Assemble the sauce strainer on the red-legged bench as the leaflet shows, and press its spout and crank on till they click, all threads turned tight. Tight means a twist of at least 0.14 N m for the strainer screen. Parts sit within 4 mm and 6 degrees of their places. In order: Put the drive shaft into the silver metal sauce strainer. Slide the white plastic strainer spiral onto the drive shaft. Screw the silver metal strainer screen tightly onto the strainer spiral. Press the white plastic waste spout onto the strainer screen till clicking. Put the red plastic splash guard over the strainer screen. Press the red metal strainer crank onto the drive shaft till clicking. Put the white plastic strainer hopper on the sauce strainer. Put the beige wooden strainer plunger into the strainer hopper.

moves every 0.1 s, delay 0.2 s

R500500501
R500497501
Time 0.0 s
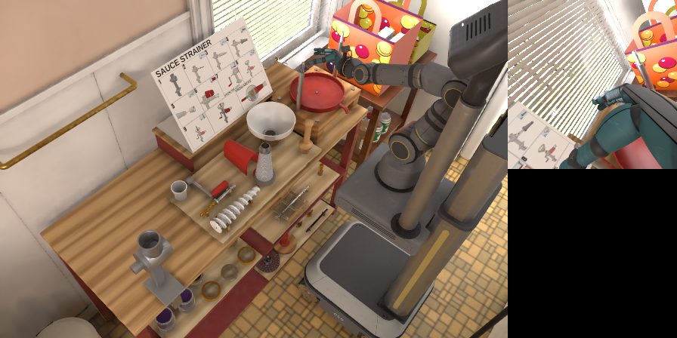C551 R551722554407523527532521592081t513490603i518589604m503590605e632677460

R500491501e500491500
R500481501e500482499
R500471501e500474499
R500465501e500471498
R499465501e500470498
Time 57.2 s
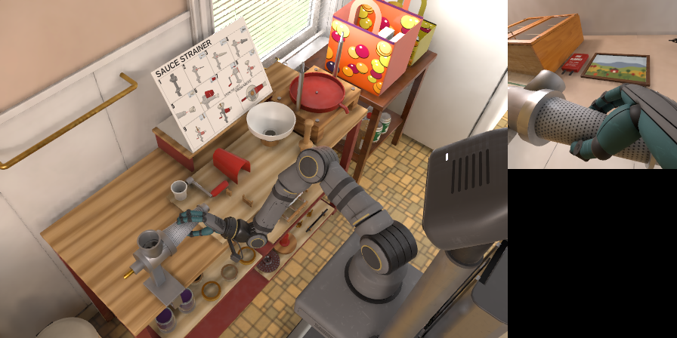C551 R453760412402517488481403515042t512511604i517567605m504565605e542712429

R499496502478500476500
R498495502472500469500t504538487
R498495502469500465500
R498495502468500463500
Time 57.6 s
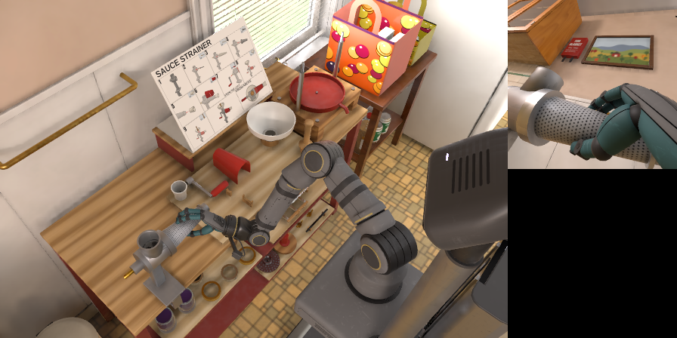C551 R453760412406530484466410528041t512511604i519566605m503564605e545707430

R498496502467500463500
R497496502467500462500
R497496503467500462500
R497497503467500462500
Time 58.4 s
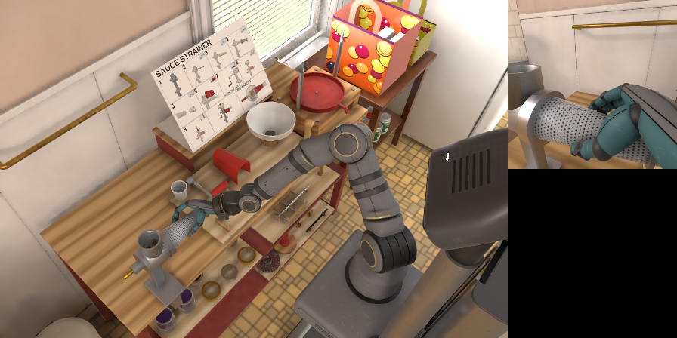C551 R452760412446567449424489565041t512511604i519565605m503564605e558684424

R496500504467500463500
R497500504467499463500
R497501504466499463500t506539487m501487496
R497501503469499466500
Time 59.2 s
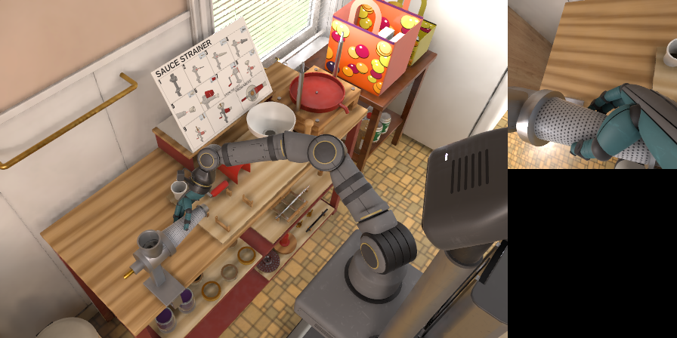C551 R452760412491543410451576542042t511511604i519566605m504564606e547700429

hold
hold
hold
hold
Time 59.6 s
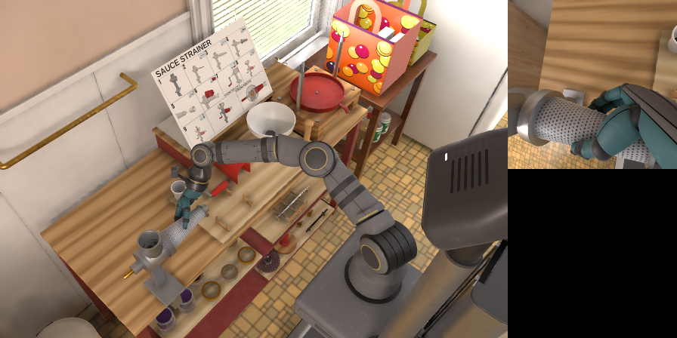C551 R452760412494537407458583536042t511512604i519566605m504565606e543705427

Rt504520496i498487498m500492498
Rt500499500i500499500m500499500
Ri500501500m500501500
Rt500498500i501501500m500501500
R500500501t500498500i501501500m500501500
Rt500497500i501502500m500501500
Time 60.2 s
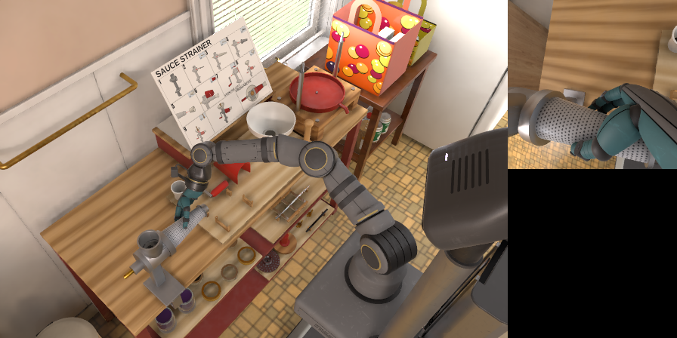C551 R452760412494537407458583536045t511510604i518569606m503567606e543705427

Rt501492500i500508500m500507499
Ri499508500m500509499
Rt501496500i499505500m500506499
Rt501500500i499499500m500501500
R501499500503500504500
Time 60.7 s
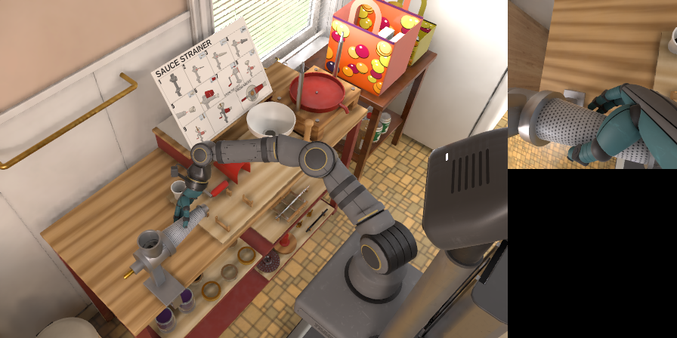C551 R451760413494537407457583536058t512504604i519576606m503574606e542705427

R501498500509500510500
R502497499518500521500
R503496498528500532500
R504496497536500540500
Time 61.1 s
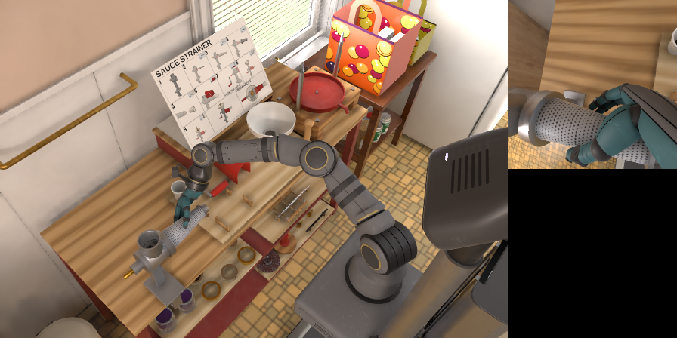C551 R451760413493539408455581538059t513503604i518575606m503575605e544704428

R506496496540500545500
R506497495542500547500
R507497494542500548500e513465480
R507498494542500549500
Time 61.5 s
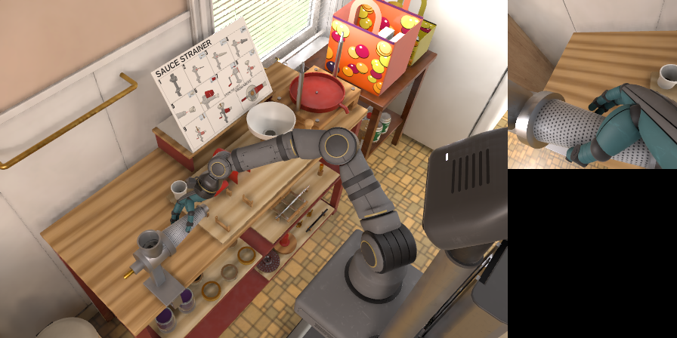C551 R451760413475560424432546558059t513504604i518575606m503575606e555692429

R507498494542500549500
R507498495542500549500
R507500496542500549500
R506502497543501549500
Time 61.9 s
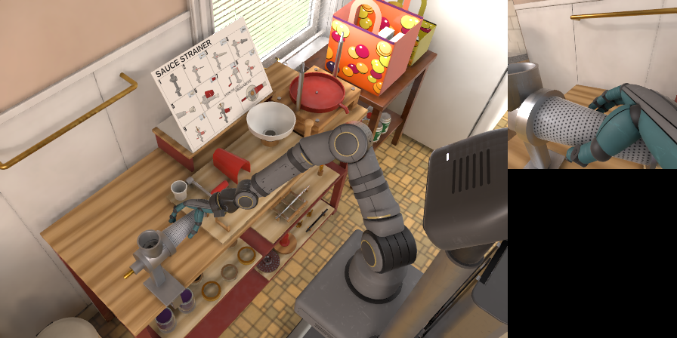C551 R452760412444567452425483564059t513504604i518575606m503575606e557683423

R505504497542501549500
R504506497539501546500
R504506497533501539500
R503506497524500529500
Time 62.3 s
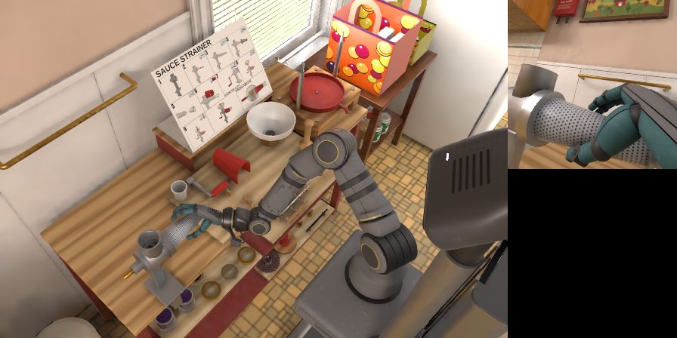C551 R452760412415547477448426543059t513504604i518575606m503575606e549694426

R502504498515500518500
hold
hold
hold
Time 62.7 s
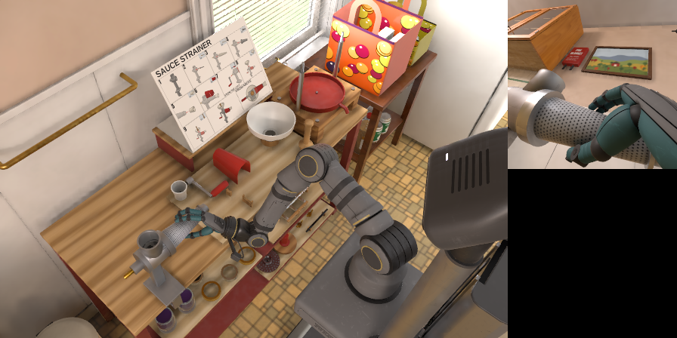C551 R453760411403520487478404517059t513504604i518575606m503575606e541709428

hold
hold
Rt500505500i500497500m500495500
hold
Rt500505500i500497500m500495500
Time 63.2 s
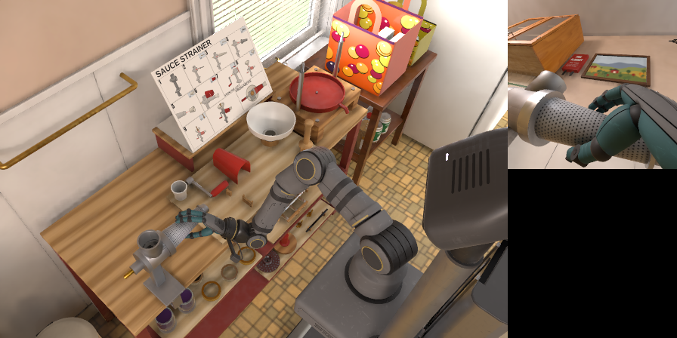C551 R453760411402517488481403515059t513504604i518575606m503575606e540711428

Rt500505500i500496500m500495500
Rt500504500i500496500m500495500
Rt500499500i500496500m500495500
Rt500499500i500496500m500497500
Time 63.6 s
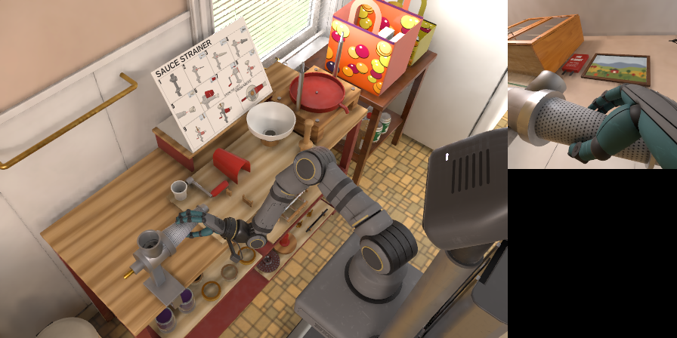C551 R453760411402517488481403515049t513509605i518571606m503569606e540711428

Rt500507499m500498499
Rt501523496i500488498m500493498
Rt503536491i499480496m500489497
R500499501497500497500t503538488i499477494m500487496
R500498501493500492500t504538488i499475494m501485496
R499497502486500485500t504538487i499475493m501484495
R498496502479500476500m501484496
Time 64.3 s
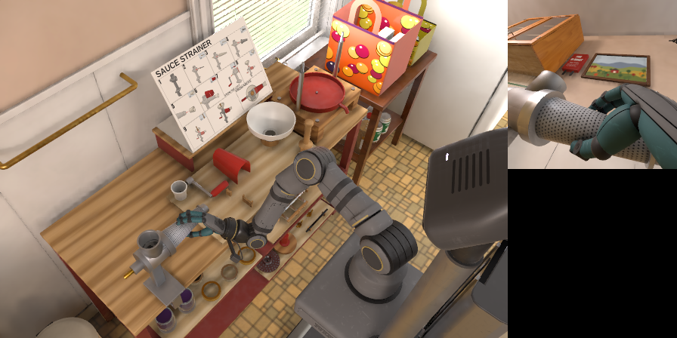C551 R453760411402517488481403515042t513512604i518567605m503566605e540711428

R498495502473500470500e524455498
R498495502470500466500
R497496503468500464500
R497496503467500463500
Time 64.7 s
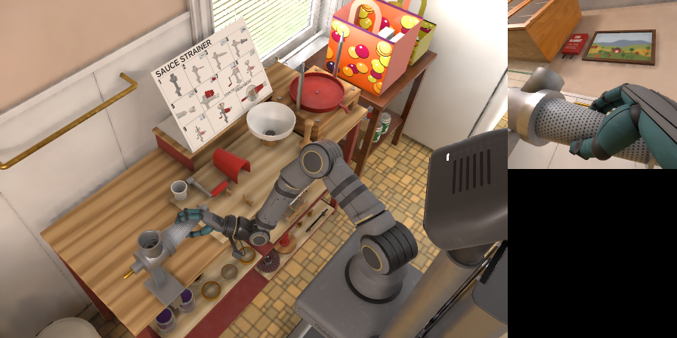C551 R453760411407533483463412531042t513511605i517566605m504565605e544702428

R497497503467500463500
R497497503467501463500
R496498503467501463500
R496498503468501463500
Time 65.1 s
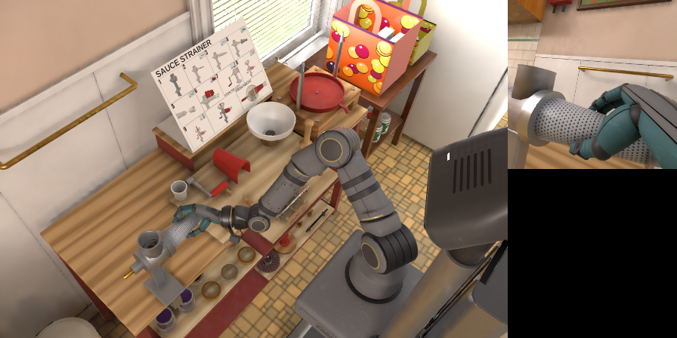C551 R452760412424557468436445554042t513511605i517566605m503564605e552688424

R496499504468501463500
R496500504468500463500
R496500504468500463500
R496501504468500463500
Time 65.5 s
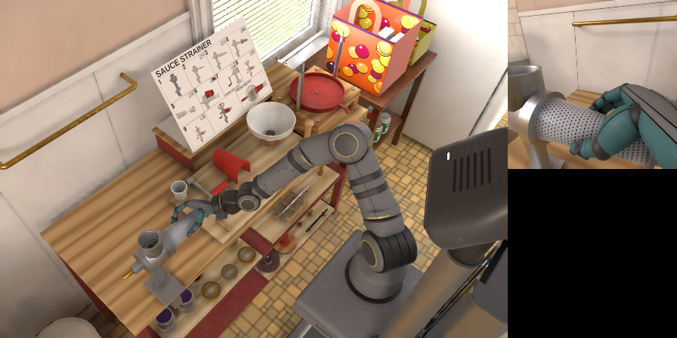C551 R452760412448567447424492565042t512511605i517566605m503565605e558683423

R497501503470500466500
R498501503474500471500
R499500502481500479500i500477495m500486496
R500499501488500487500
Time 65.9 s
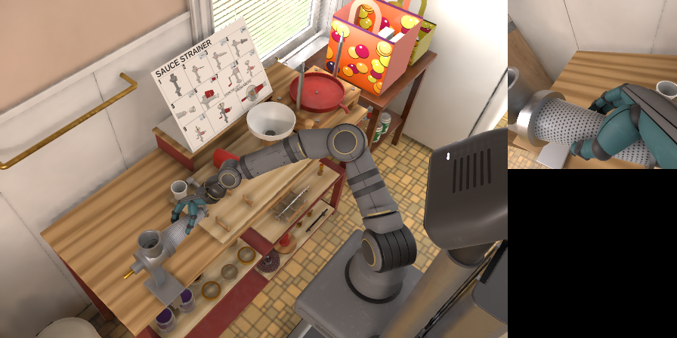C551 R451760412472562426430540560042t511511605i517566605m504565605e557692430

Rt508540486
hold
R501499500
hold
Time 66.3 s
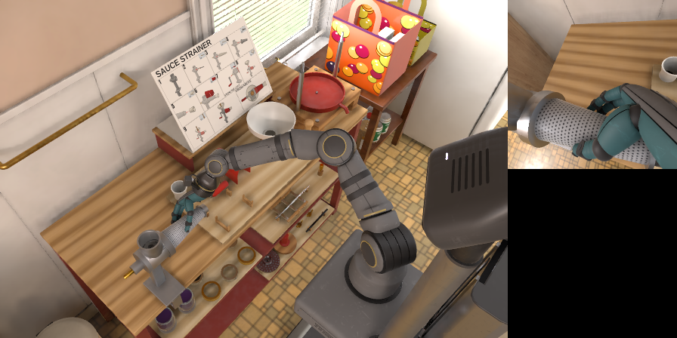C551 R451760412482554418440560552041t509511604i519566605m503565605e552696430

hold
Rt505521496i498488498m500492498
Rt499500500i500499500m500499500
Rt500499500i500501500m500501500
Rt500499500i500501500m500501500
Rt501499500i500502500m500502500
Rt501498500i500502500m500502500
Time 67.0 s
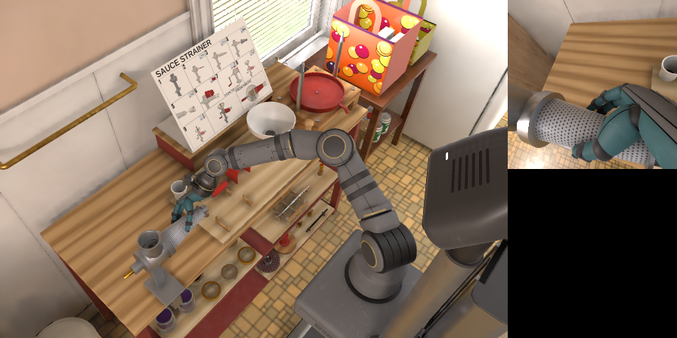C551 R451760412482553417440561552045t508509604i519567605m503566606e552697430

Rt502493499i499508500m500508499
Rt503492500i499513500m500510500
Rt503495500i499509500m500507500
Ri499502500m500502500
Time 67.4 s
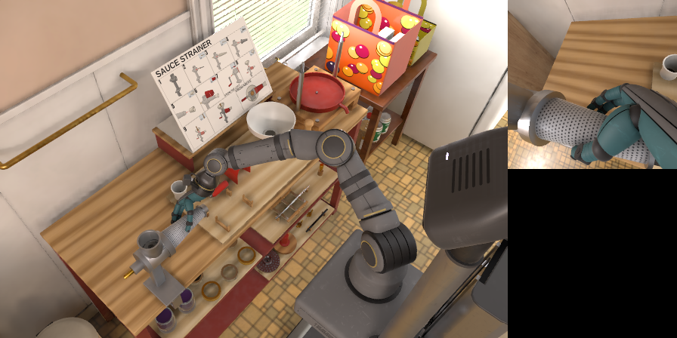C551 R452760412483553417440562551051t509507604i519571605m503570606e552697430

Ri499496500
Rt501501500
hold
hold
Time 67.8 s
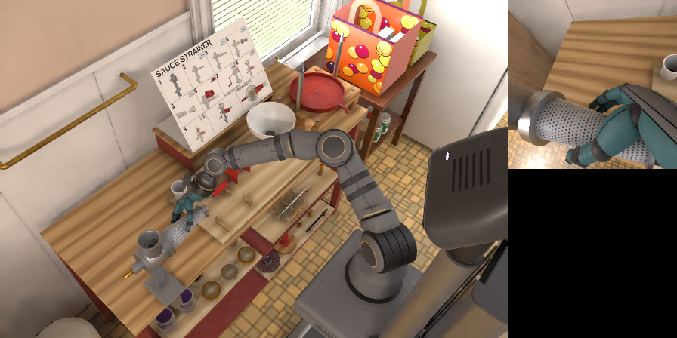C551 R452760412483553417440562551062t512502604i518577605m503576605e552697430

R502493512
R504486523502499501500
R503478534510497503500
R500474539519494506500
R495477537528491509500
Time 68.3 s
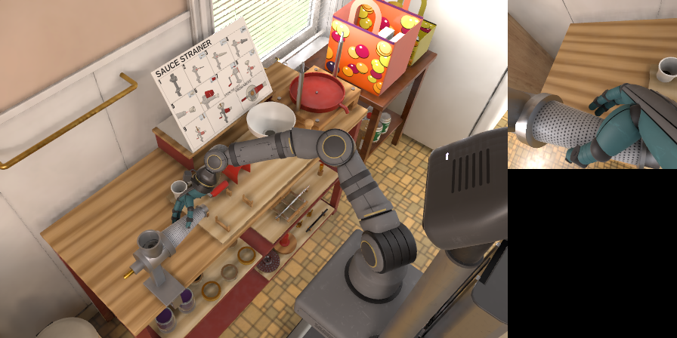C551 R452758415483553417440561551061t513503604i518576605m503576605e552697430

R492483534534488510500
R490492529537486510500
R490499527538484510500
R491504526538482509500
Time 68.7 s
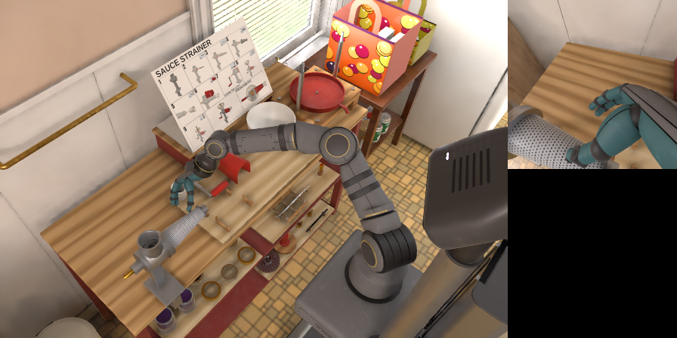C551 R451752427485572432430541559061t513503604i518576605m503576605e553693428

R491506527538481508500
R492507526538480507500
R492507527538479506500
R493507526538478506500
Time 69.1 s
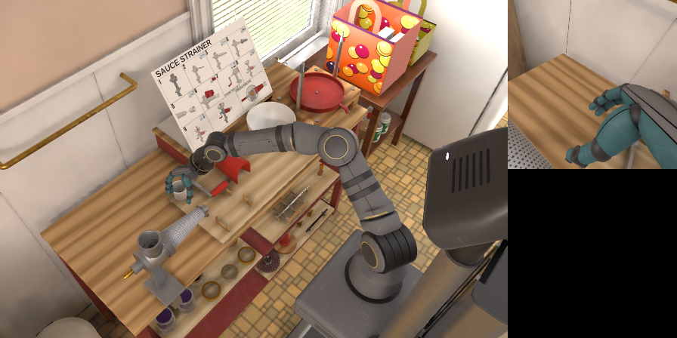C551 R448754435487591462417511555061t513503604i518576605m503576605e552690425

R494507526538478505500
R495507524538477504500
R495507523538477503500e493495491
R496508521538476501500
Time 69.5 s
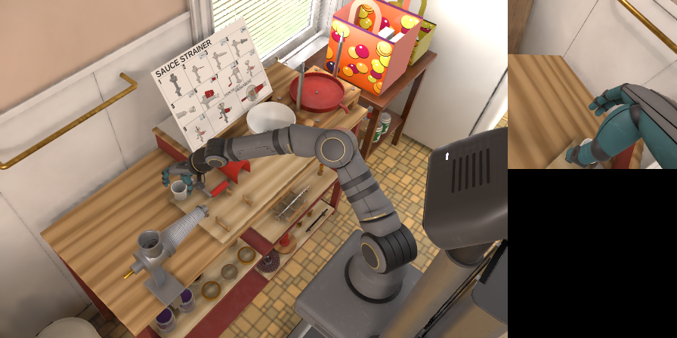C551 R446757444486599496407488535061t513503604i518576605m503576605e550688423

R496510519537476501500
R498512515534477499500
R499512512529479499500
R500511510527480498500
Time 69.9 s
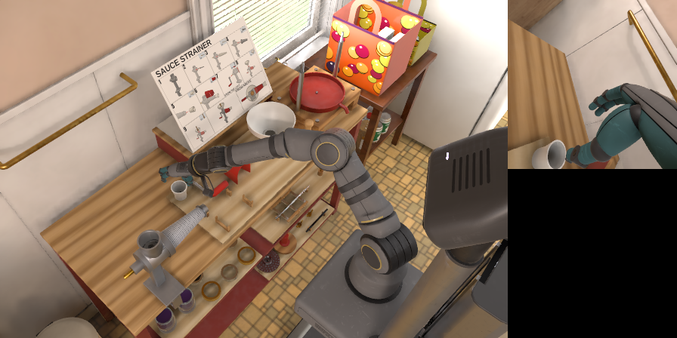C551 R444759452480593530403478505061t513503604i518576605m503576605e548687420

R501516509528478498500
R504526508530476496500
R509545504528476494500
R512558501523478492500
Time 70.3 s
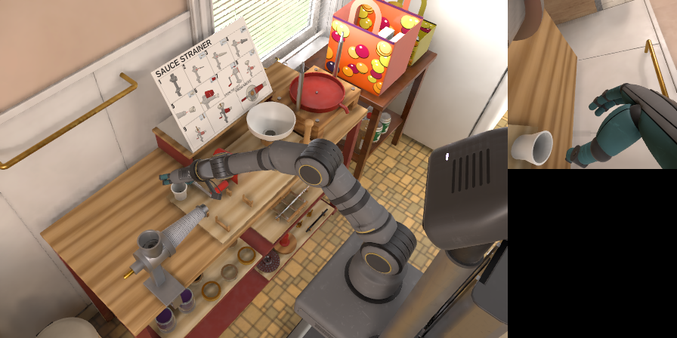C551 R444764455473583549404482478061t513503604i518576605m503576605e538684408

R508559504516484493500
R503550508509489494500
R499533509
hold
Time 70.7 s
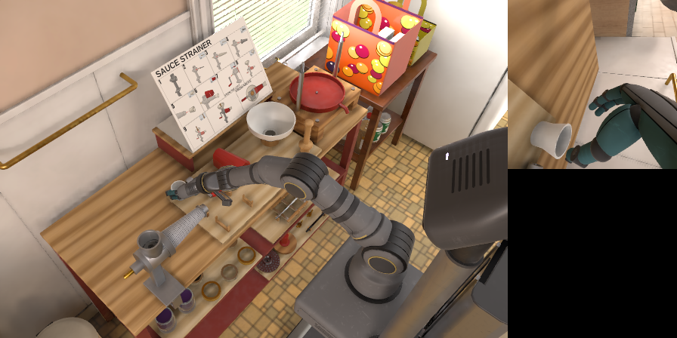C551 R446779456466572561411497455061t513503604i518576605m503576605e530691404

hold
hold
hold
R501500501
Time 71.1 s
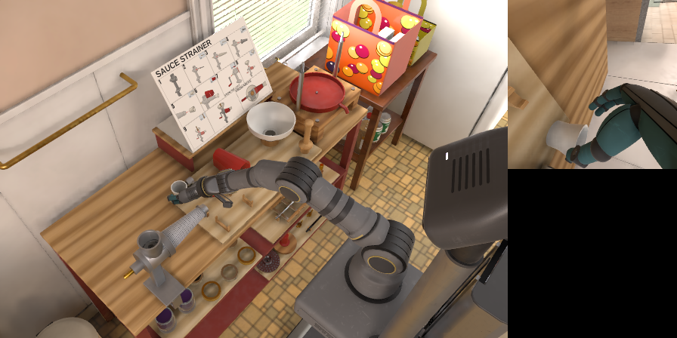C551 R445785458466571561412500452061t513503604i518576605m503576605e528697406

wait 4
R498506506501500500500
R494513512
R490521519
R487526523
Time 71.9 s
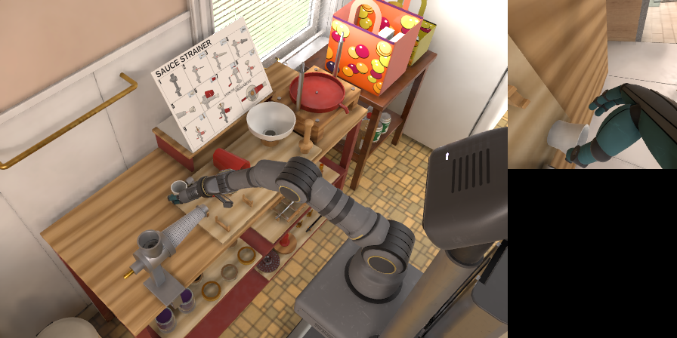C551 R445786458466571561412500452061t513503604i518576605m503576605e528698406

R488525522
R490521520
R494514513
hold
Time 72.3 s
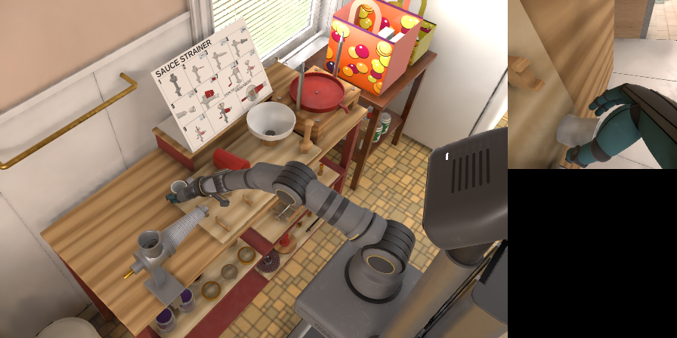C551 R442792464466571562412500452061t513503604i518576605m503576605e526707410

hold
R500500501500500501500
hold
hold
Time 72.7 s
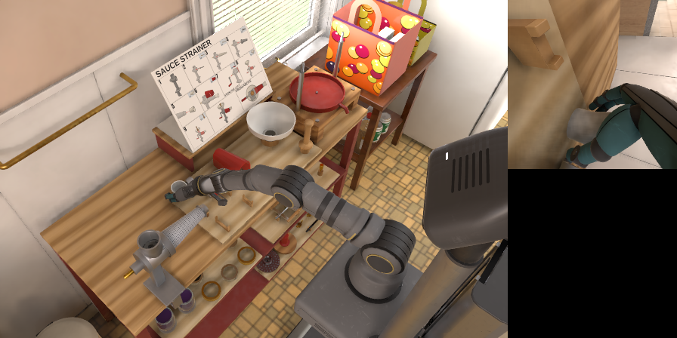C551 R440796467466571562412500452061t513503604i518576605m503576605e526713412

hold
Rt500503500i500497500m500497500
Rt500506500i500495500m500495500
Ri500495500m500495500
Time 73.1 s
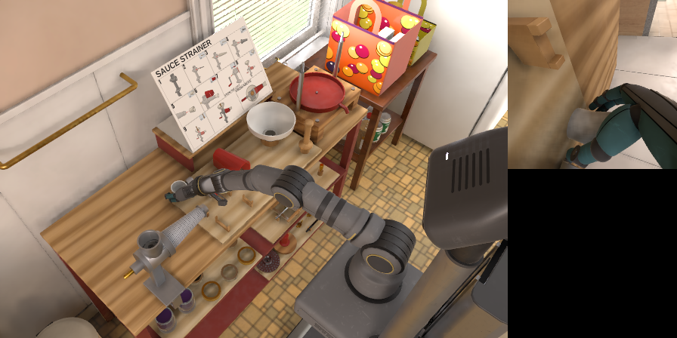C551 R440796467466571562412500452061t513503604i518576605m503576605e526713413

Rt500505500i500495500m500495500
Rt500505500i500495500m500495500
Rt500505500i500495500m500495500
Rt500505500i500495500m500495500
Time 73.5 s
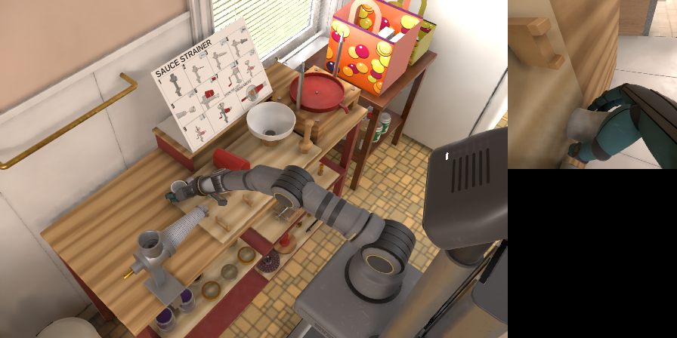C551 R440796467466571562412500452049t513509604i518570605m503570605e526713413

Rt500504500i500495500m500495500
Rt500504500i500495500m500495500
Rt500504500i500495500m500495500
Rt500499500i500501500m500495500
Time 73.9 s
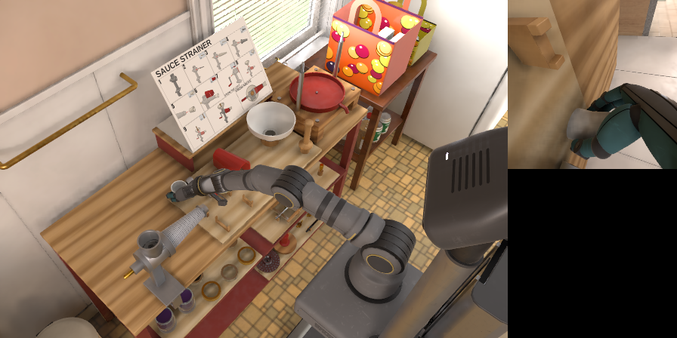C551 R440796467466571562412500452038t513514604i518564605m503564605e526713412

Rt500507499i500495499m500498499
Rt502522495i500486497m500494498
Rt503535488i499478493m500490496
Rt504537486i499477492m500488496
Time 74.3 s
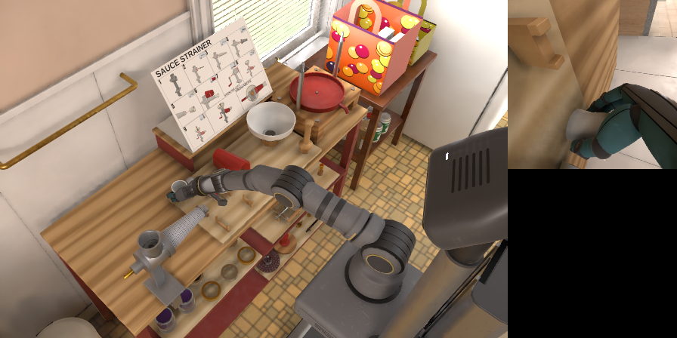C551 R440796467466571562412500452036t513514604i518562605m503561605e526713412

Rt504537486i499475492m501487496
hold
hold
hold
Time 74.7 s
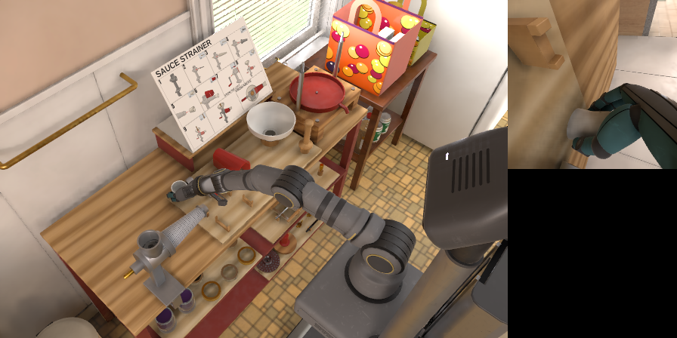C551 R440796467466571562412500452033t512516604i517562605m503561605e526713413

hold
R501487500499501500500
R503475498496503500500
R509465493487507500500
R516463487477512499500
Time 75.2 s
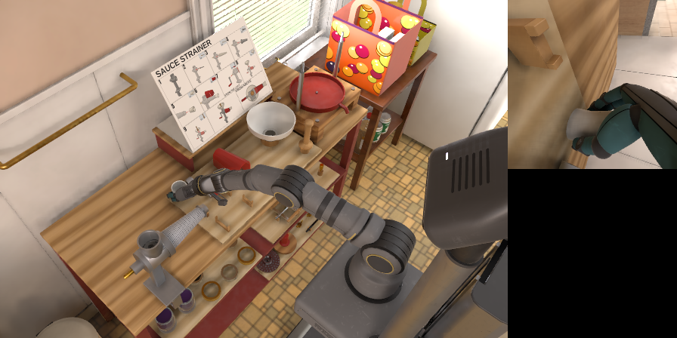C551 R440795467466571562412499452033t512516604i518562605m504561605e526713412

R522466483469516499500
R526470481465519499500
R527473480463519500500
R528475480462520500500
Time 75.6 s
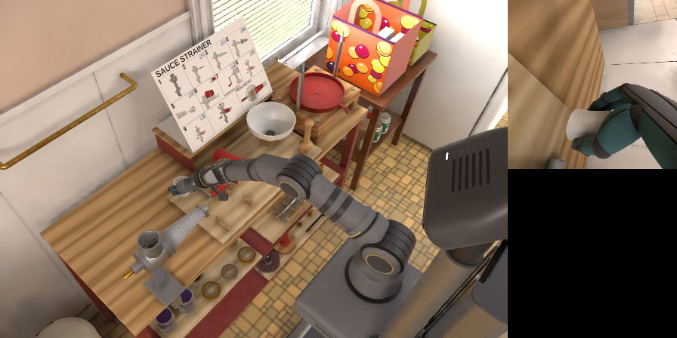C551 R445785463472583549407491463033t512516604i518561605m504561605e529702412

R529476480462519502500
R530476480462519504500
R530477480462519507500
R531477480463519510500
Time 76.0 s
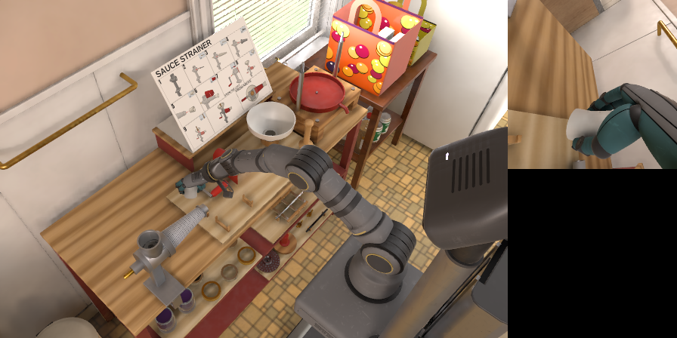C551 R453778456478596520403481488033t512516604i518561605m504561605e534692410

R531478480464519512500e524476500
R531478479465519515500
R531478479466519517500
R531479479467519519500
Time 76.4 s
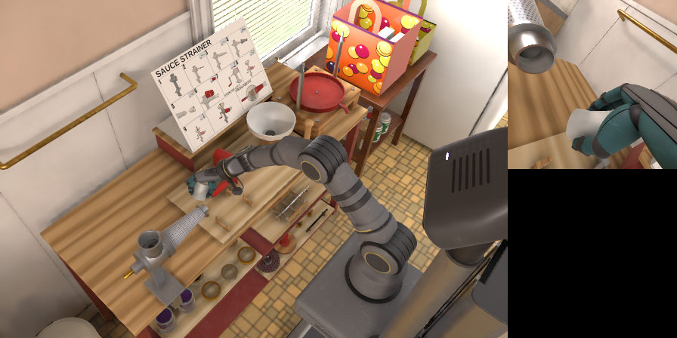C551 R461771449470595489405472516033t512516604i518561605m504561605e540684411

R530480479468519520500
R529481479470519520500
R521484478474516517500
R513488479480512513500
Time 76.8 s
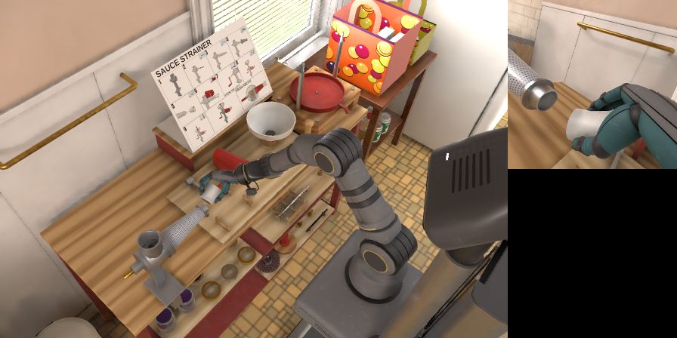C551 R470765442449580467417465544033t512516604i518561605m504561605e548678411

R505492484487508508500
hold
R500498496497502502500t505537485
R500499499
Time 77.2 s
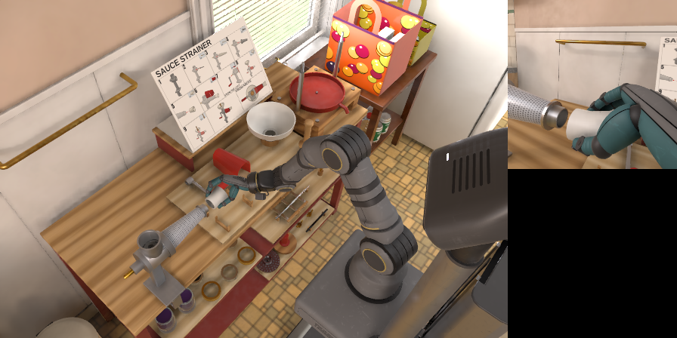C551 R473761436435564460429466561033t512516604i518561605m504561605e551675410

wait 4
R500500500
hold
R499500500
hold
hold
hold
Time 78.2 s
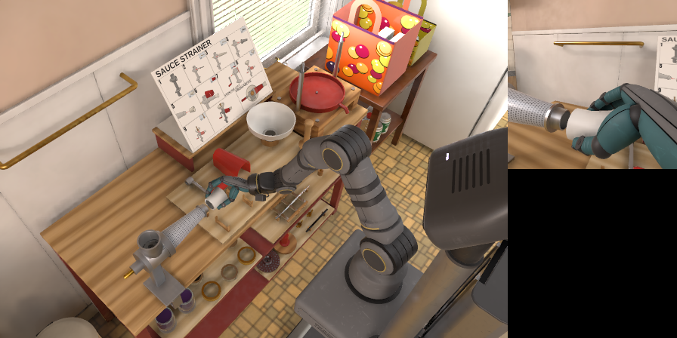C551 R473760435433563460430466562032t513516604i518562605m504561605e552675410

R499500499
R497500497
R494501495499499501500
R492501492
R491500491
R491500490
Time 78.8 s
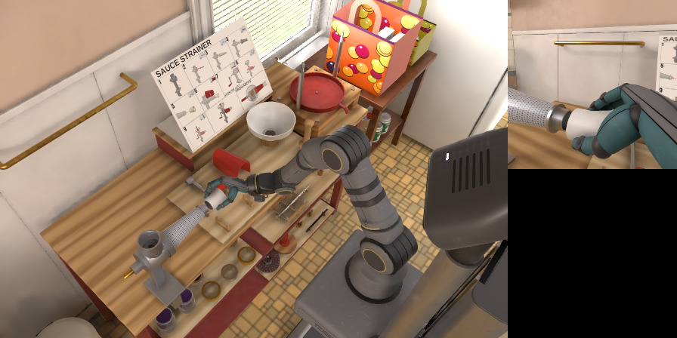C551 R472761434433563460430466562032t513516604i518562605m504561605e551675410

R491500491
R493500492
hold
hold
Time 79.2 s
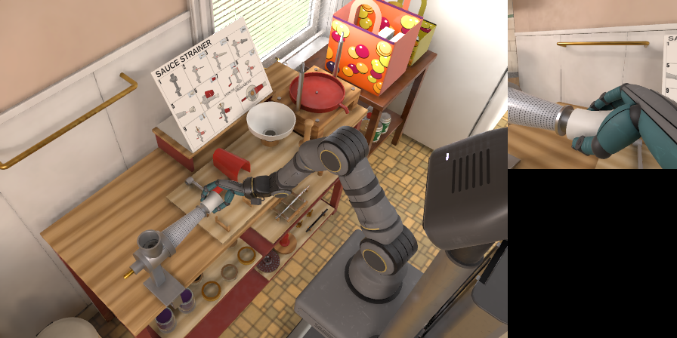C551 R470761431433562459430466562032t513516604i518562605m504561605e550676410

hold
hold
R498499499
R497499497
R496499496
